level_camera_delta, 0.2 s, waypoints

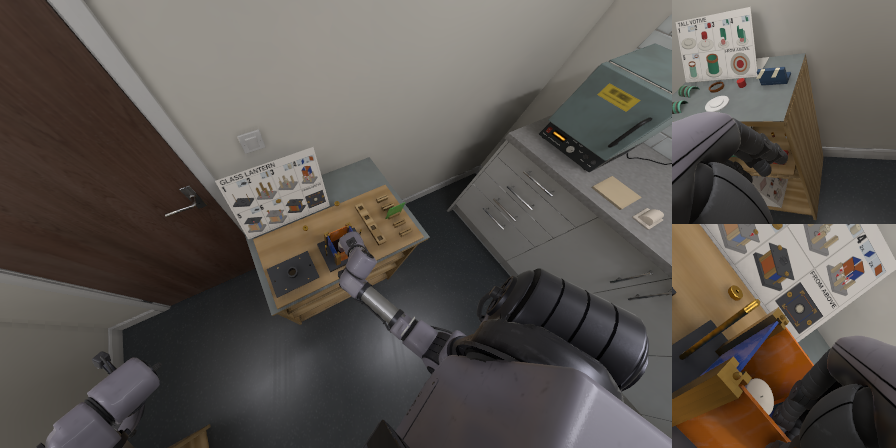R 62 844 331, 24 96 17, -48 -4 88, 1, tips 15 37 124, 21 54 126, 5 53 125, -12 43 56, -28 41 50. L -479 663 -106, -25 94 23, 53 -7 84, 96, tips 15 12 123, 26 -105 124, 5 -106 125, -16 -106 122, -40 -102 103. Base. Camera 1822, 0 88 47, 100 0 0

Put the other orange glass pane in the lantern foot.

R500500500501500500507t500495500i501508501m500505500r500500501l500499501 L500499500 B500500500
